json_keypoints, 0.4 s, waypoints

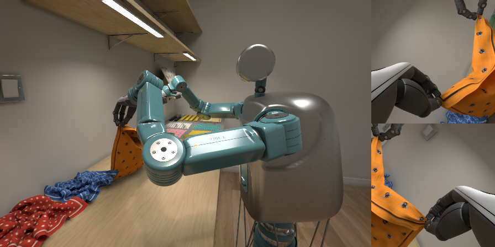R 633 -153 1061, 36 1 -93, 86 40 33, 0, tips 15 43 122, 21 56 124, 4 57 124. L 632 110 1059, 35 -1 -94, -82 48 -31, 0, tips 16 -43 122, 21 -56 124, 4 -55 124. Base. Camera 251 741 1220, 19 -96 -22, -98 -20 1
{"right": {"points": [590.7, -153.8, 1172.8, 624.8, -157.2, 1057.4, 641.9, -149.1, 1063.9], "thumb": [15.5, 42.7, 122.0], "index": [21.1, 56.3, 124.1], "middle": [4.3, 56.6, 123.7]}, "left": {"points": [590.1, 111.3, 1171.4, 623.8, 114.8, 1055.8, 640.2, 105.2, 1062.1], "thumb": [15.6, -42.8, 121.9], "index": [21.3, -55.8, 124.3], "middle": [4.2, -55.0, 124.0]}, "base": [0.0, 0.0, 0.000]}

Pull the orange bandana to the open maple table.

{"right": {"points": [601.2, -137.7, 1203.4, 642.6, -140.6, 1090.4, 659.3, -132.5, 1098.1], "thumb": [15.9, 48.0, 120.1], "index": [20.7, 50.9, 122.1], "middle": [4.4, 55.7, 123.3]}, "left": {"points": [602.1, 129.1, 1199.5, 642.3, 132.8, 1086.0, 658.6, 123.1, 1093.3], "thumb": [16.7, -48.5, 119.9], "index": [20.8, -50.0, 122.2], "middle": [4.2, -55.0, 123.6]}, "base": [0.0, 0.1, 0.000]}
